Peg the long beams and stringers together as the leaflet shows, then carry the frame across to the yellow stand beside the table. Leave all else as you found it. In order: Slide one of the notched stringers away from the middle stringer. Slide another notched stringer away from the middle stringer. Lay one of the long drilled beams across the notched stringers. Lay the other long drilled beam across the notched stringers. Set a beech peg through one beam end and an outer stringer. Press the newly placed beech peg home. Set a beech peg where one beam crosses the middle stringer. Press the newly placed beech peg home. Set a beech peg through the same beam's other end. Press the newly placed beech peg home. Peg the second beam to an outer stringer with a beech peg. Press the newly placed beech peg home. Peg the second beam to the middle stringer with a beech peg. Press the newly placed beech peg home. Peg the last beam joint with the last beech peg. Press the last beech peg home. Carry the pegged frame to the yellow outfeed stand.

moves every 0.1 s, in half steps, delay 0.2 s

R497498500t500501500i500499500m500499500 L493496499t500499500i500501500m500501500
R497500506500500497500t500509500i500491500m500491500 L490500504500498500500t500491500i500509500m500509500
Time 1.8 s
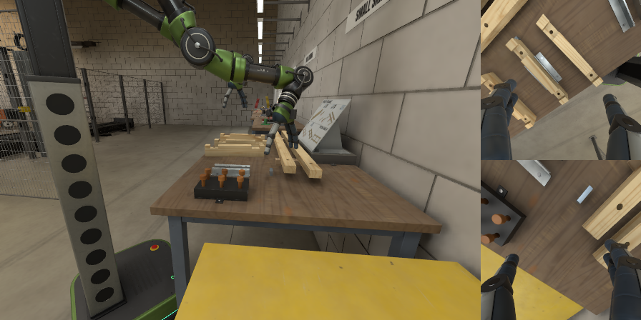C517 R541542421500600500575500566126t500425646i512574647m488574647e471465422 L496509539500600500425500434126t500575645i512426647m488426647e431427525

R496504516501502493500t500512500i500488500m500488500 L486508512500496497500t500488500i500512500m500512500
R494512538504506487500t500511499i500489499m500489499 L476522527500490497500t500489500i500511500m500511500
R490522562505510480500t500510499i500490499m500490499 L465538544499482496500t500489500i500511500m500511500
R483532592509514473500t500511500i500489500m500489500 L449556565500474494500t500489500i500511500m500511500
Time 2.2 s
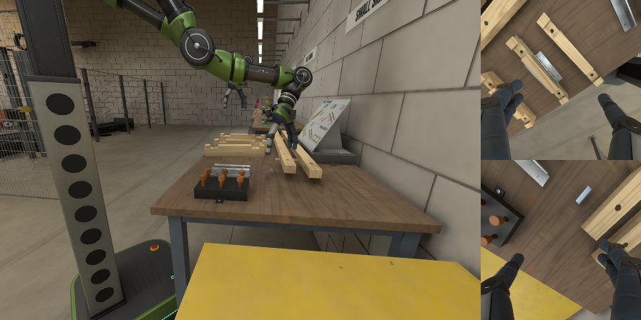C517 R541543423503600501576497565108t500437646i512562647m488562647e469465422 L495511541500600500426500433109t500564646i512438647m488438647e429429526

R475538615514520466500t500512500i500488500m500488500 L434572580498466493500t500489500i500511500m500511500
R461540632519528463500t500512500i500488500m500488500 L417582589500462492500t500489500i500511500m500511500
R449536640522534463500t500512500i500488500m500488500 L407582591498458490500t500489500i500511500m500511500
R434530637526538467500t500502500i500499500m500499500 L397582584500456489500t500489500i500511500m500511500
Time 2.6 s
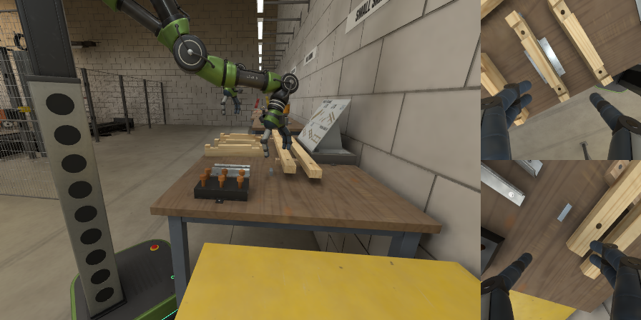C517 R539549442521598505581479555080t500451645i512548647m488548647e460470426 L486523553504600499440502420082t500550646i512451647m488451647e421438532

R422524633529542473500t500509500i500493500m500493500 L388580575500454489500t500497500i500503500m500503500
R406518623534546480500t500504500i500496500m500496500 L380576567501454490500t500487498i500511499m500511499
R395514615537550485500t500505500i500495500m500495500 L372572560500454492500t500497499i500502499m500502499
R382510602537552494500t500508499i500493500m500493500 L365568550500452492500t500487498i500511499m500511499
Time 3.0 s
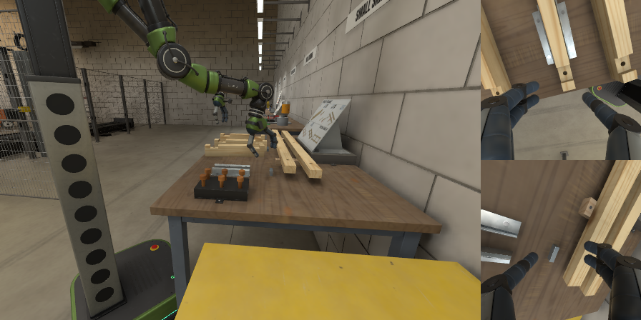C517 R528554465540591512586458530063t500460646i512540647m488540647e445474426 L469537568510600500463504407062t500540646i512461647m488461647e403453536

R371506593537554502500t500518496i500487498m500487498 L361562541500450489500t500503500i500498500m500498500
R363500579536554509500t500499500i500501500m500501500 L355556527500448489500t500504501
R357498565534554516500i500504500m500504500 L350546514500446489500
R352494552533554523500 L349538498501444490500
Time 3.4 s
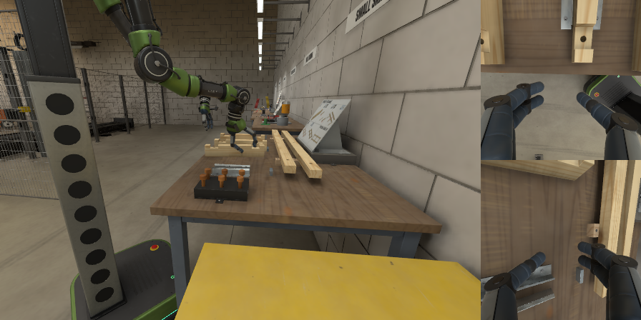C517 R507555482546587516589454493044t500471644i512532646m488532646e430477421 L446548576515599503492505400055t500536645i512464646m488464646e382466531

R349492541530552529500 L346528484501444490500
R349488530527552535500 L350516469500442489500
R350486520525548538500 L352504454500442489500
R363484512520544539500 L369494446500444489500
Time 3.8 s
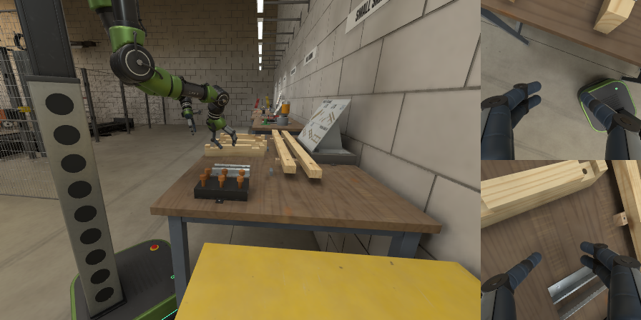C517 R482554491539591517586471458059t500461645i512537646m488537646e420477411 L419554575519598509525504403059t500539646i512462646m488462646e361475516

R380484506516536538500 L390486444501450490500
R410484502512528531500 L420482453501462493500
R436488500509518522500 L447484466500474494500
R463492498506510514500 L470490479500484497500
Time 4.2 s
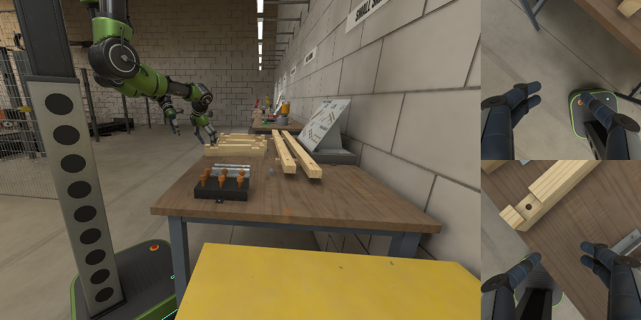C517 R460551493523595519577494437059t500461645i512537646m488537646e415476401 L399552567522596515553501415059t500539646i512462646m488462646e350477494

R482498499
hold
hold
hold
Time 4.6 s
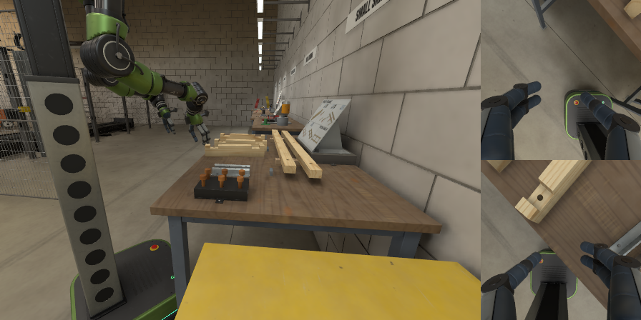C517 R455551493518596521575500433059t500461645i512537646m488537646e414475399 L395551564523596516559500419059t500539646i512462646m488462646e349477489

hold
hold
hold
R499498499 L497498497
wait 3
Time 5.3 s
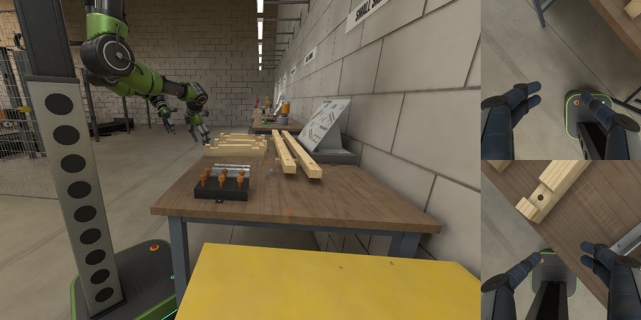C517 R455551493518596521575500433059t500461645i512537646m488537646e413475399 L395551564522596516559500419059t500539646i512462646m488462646e349477489

B500501499
B503504494
B508511486
B514519475
R499500504 L500502506 B520527465
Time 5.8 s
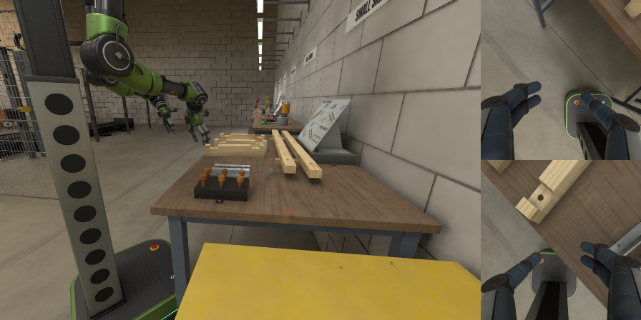C517 R455550493518596521574500433059t500461645i512537646m488537646e412475401 L396550565523596516558500419059t500539646i512462646m488462646e349477492

B526534456
B531540448
B535545441
B538549435
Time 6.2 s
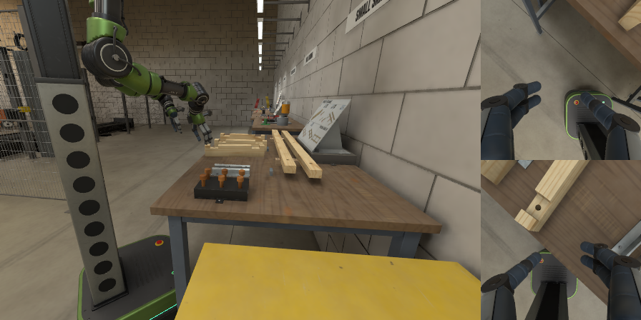C517 R459550498521596519566500425059t500461645i512537646m488537646e406475413 L408550576524596514549500413059t500539646i512462646m488462646e354477511

B541552430
B544554426
B546556424
B546556424
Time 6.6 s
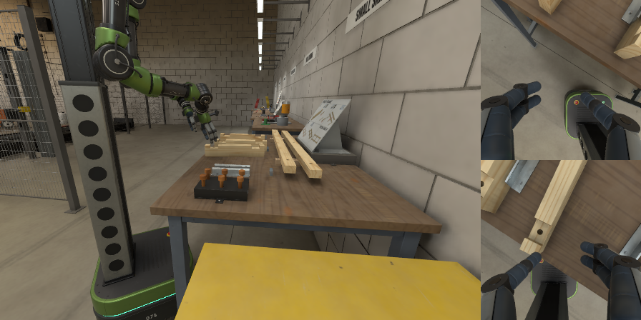C517 R467550507524596514551500414059t500461645i512537646m488537646e399475434 L433550594526596509532500405059t500539646i512462646m488462646e368477540

B545556425
B543554427
B541551431
B538547436
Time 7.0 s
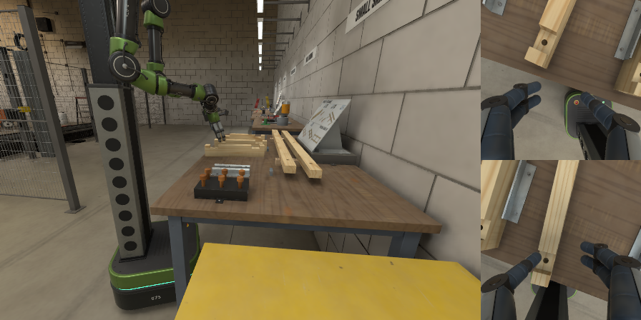C517 R480550516526596509531500405059t500461645i512537646m488537646e396475458 L464551608527596503510500401059t500539646i512462646m488462646e389477569

B534543442
B529538449
B524532457
B519526467
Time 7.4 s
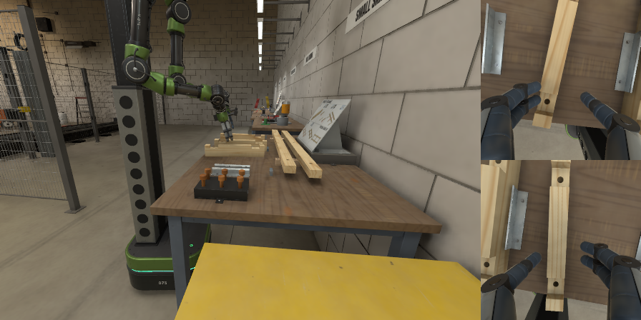C517 R491550520527596504513500401059t500461645i512537646m488537646e398475477 L492551613527596498492500400059t500539646i512462646m488462646e410477588

B513518477
B507510487
hold
hold
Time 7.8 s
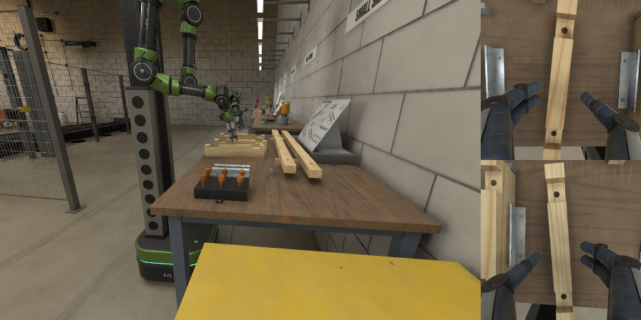C517 R496550521527596501504500400059t500461645i512537646m488537646e399475486 L506551614527596495483500401059t500539646i512462646m488462646e419477595

hold
hold
hold
hold
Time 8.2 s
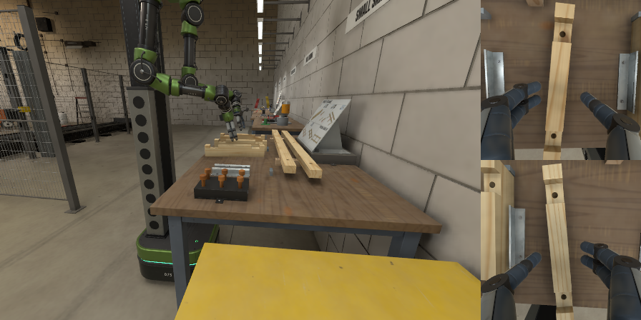C517 R495550520528596501504500400059t500461645i512537646m488537646e399475486 L506550613527596495483500401059t500539646i512462646m488462646e419477595

hold
hold
hold
R497504503 L500504500
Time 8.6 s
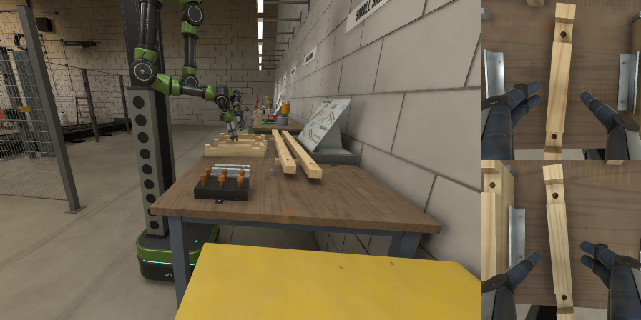C517 R496550521527596501504500400059t500461645i512537646m488537646e399475486 L506551613527596495483500401059t500539646i512462646m488462646e420477595

R499512507 L504512504
R500530508 L506530506500502500500
R502546507500502500500 L506546506
R501556504 L501558501
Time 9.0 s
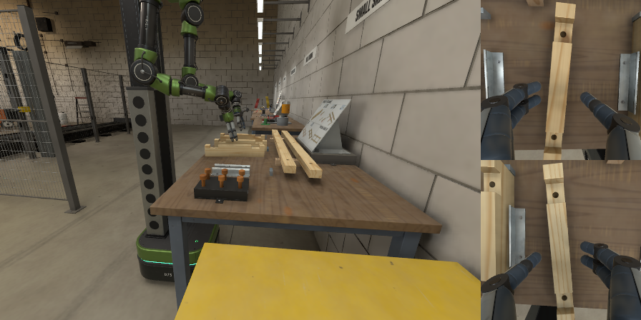C517 R496552521528596501504500400059t500461645i512537646m488537646e400475485 L507552614527596495483500401059t500539646i512462646m488462646e421477595

R500556503 L500558500
R497546500 L499546499
R496532499 L497530500
R499516499 L496516499
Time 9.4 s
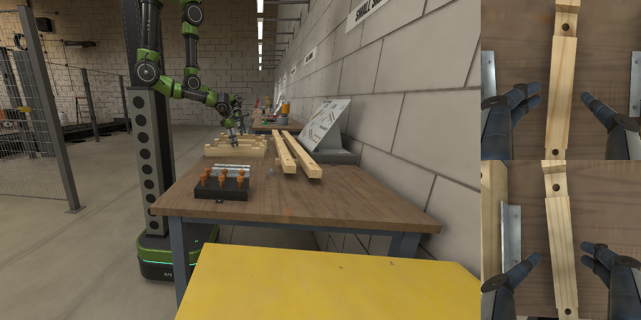C517 R496561522527596501503500400059t500461645i512537646m488537646e404476486 L508561614527596495482500402059t500539646i512462646m488462646e424477597

R499506499 L497506500
hold
hold
Rt500504500i500496500m500496500 Lt500496500i500504501m500504501
